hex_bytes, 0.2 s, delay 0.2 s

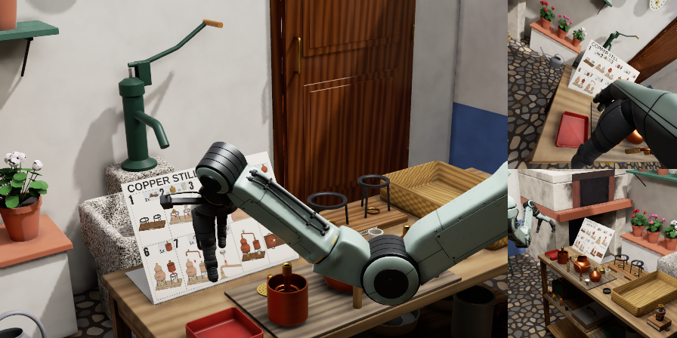R -111 628 1219, 0 100 0, -19 0 98, 111, tips 19 -13 148, 25 125 149, 5 109 149, -16 117 146. Base. Camera 1706, -1 34 94, 100 3 0

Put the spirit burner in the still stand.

8008008008008008004CC8008008008008008008067F17BF8017E4725800800800
